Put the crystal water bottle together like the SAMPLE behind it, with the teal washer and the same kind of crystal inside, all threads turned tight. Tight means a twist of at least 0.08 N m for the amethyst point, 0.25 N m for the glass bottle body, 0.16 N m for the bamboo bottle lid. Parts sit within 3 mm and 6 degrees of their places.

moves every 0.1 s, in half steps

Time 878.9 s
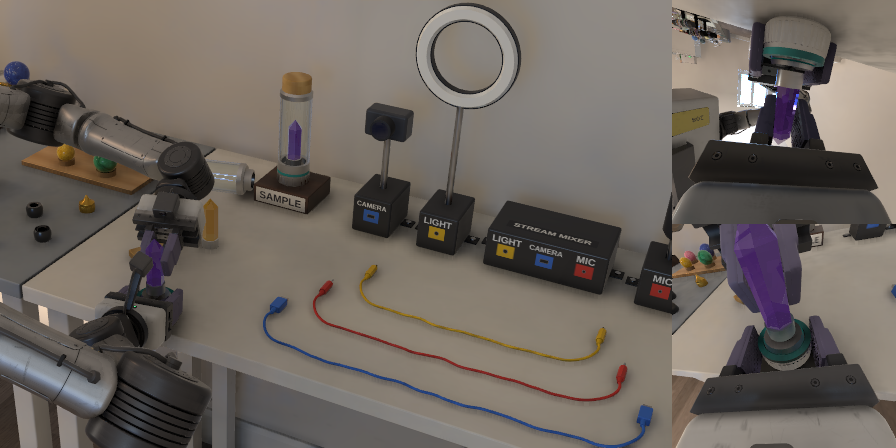C528 R446695563523514596597499477058e464655450 L445681560487541410599500486022e383659647

hold
hold
hold
L500500500504500500500
L500500500516500498500
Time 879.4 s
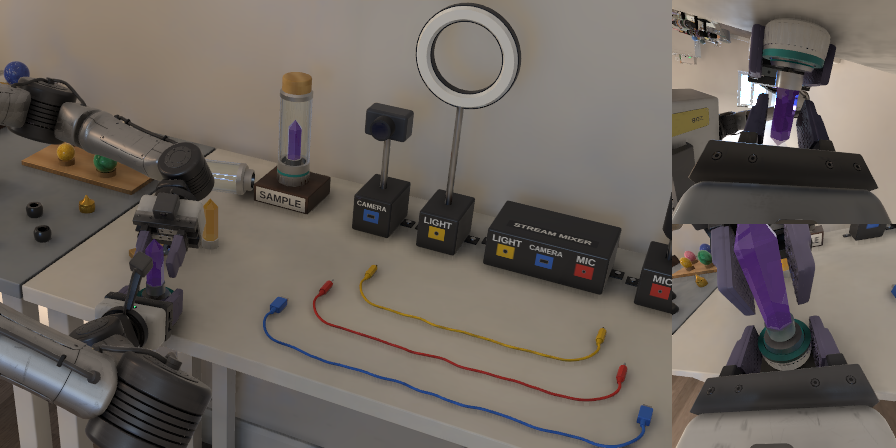C528 R446695563523514596597499477058e464655450 L445681560487542410599500486037e383658647

L500500498530500495500
L500498500542500493500
L500498500546498493500
L502498502548482495500
L502498502550462499500
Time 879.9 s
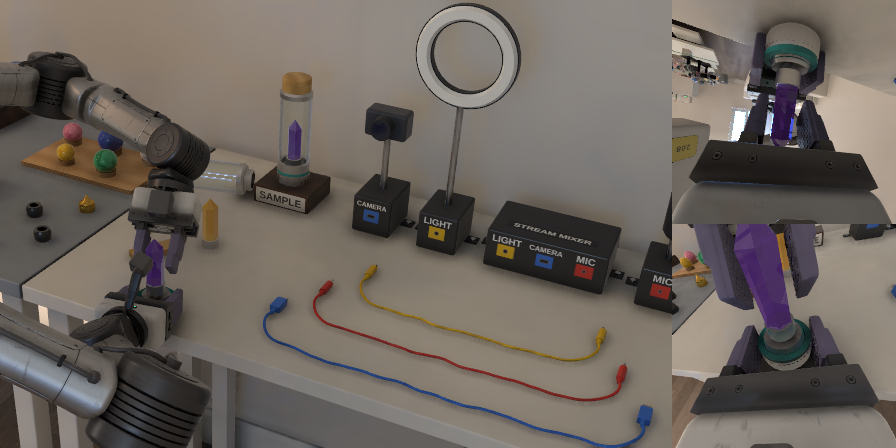C528 R446695563523514596597499477058e464655450 L446681560493571430600500490037e389645648

L502496502550446501500
L502496502548436505500
L502496502546428513500
L502494504544422519500
L502494504543418525500e559448453
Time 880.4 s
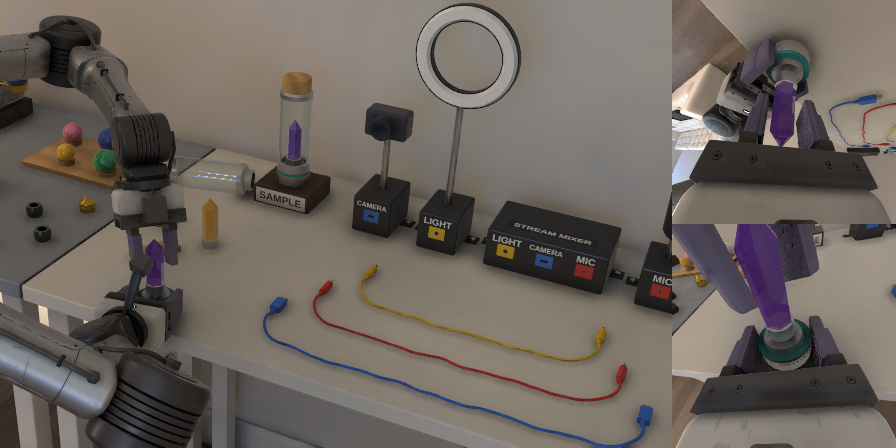C528 R446695563523514596597499477058e464655450 L446680561515594470588501547037e398630645

L500494504539414529500
L498494504529412531500
L498494502521412528500
L498496502510416518500
L498498500502418508500e508496490
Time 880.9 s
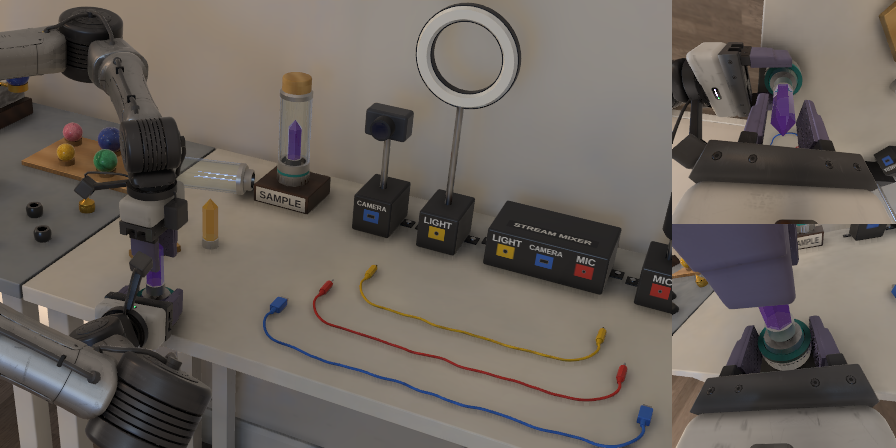C528 R446695563523514596597499477058e464655450 L446679562501600500530500595037e409623634

L498500500500424502500
L500500500500428500500
L500500500500436498500
L500500500500446498463
L500500500500468500500
